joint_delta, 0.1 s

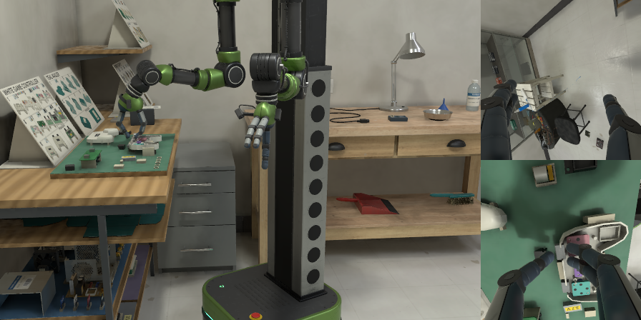R joints -4 -10 111 -22 -67 -145, 459 -231 70, 0 0 -100, -88 48 0, 18, tips 0 -19 146, 12 17 147, -12 16 146. L joints 43 -13 123 -1 -114 -1, 346 470 130, 43 40 -81, -60 -54 -59, 126, tips 0 75 145, 12 -74 147, -12 -74 147. Torso joints 751. Base. Camera 1059 1621 474, -48 -84 -26, -87 50 -1

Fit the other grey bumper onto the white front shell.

R499502517502482493501t500500500i500500500m500501500 B500500500
